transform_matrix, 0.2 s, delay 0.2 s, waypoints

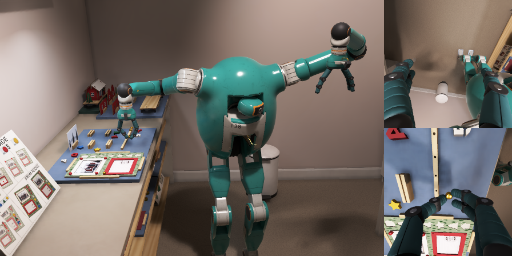R -52 -544 74, -1 -1 -100, 8 100 -1, 7, tips 0 -10 145, 12 14 146, -12 14 145. L 268 348 335, 0 0 -100, 0 -100 0, 126, tips 0 75 145, 12 -74 147, -12 -74 147. Base. Camera 1666 -434 745, -93 11 -35, 13 99 -3
right matrix: -0.997 0.076 -0.011 -0.052 0.076 0.997 -0.013 -0.544 0.010 -0.014 -1.000 0.074; gripper: 0.007; thumb: 0.000 -0.010 0.145; index: 0.012 0.014 0.146; middle: -0.012 0.014 0.145
left matrix: 1.000 0.000 0.000 0.268 0.000 -1.000 0.001 0.348 0.000 -0.001 -1.000 0.335; gripper: 0.126; thumb: 0.000 0.075 0.145; index: 0.012 -0.074 0.147; middle: -0.012 -0.074 0.147
base: 0.000 0.000 0.000

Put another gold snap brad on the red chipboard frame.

right matrix: -0.997 0.080 -0.004 0.044 0.080 0.997 -0.004 -0.540 0.004 -0.004 -1.000 0.073; gripper: 0.000; thumb: 0.000 -0.006 0.142; index: 0.012 0.007 0.143
left matrix: 1.000 0.000 0.000 0.268 0.000 -1.000 0.000 0.348 0.000 0.000 -1.000 0.335
base: 0.000 0.000 0.001
